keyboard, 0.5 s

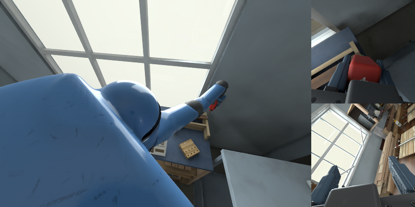R 482 94 -684, 40 1 -92, -67 69 -28, 94. L 502 620 609, 29 93 21, 60 -1 -80, 46. Base. Head 62 46. Camera 1763, 0 72 70, 100 0 0

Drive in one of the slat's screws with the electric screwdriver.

R> a1 s1 L> f4 x10
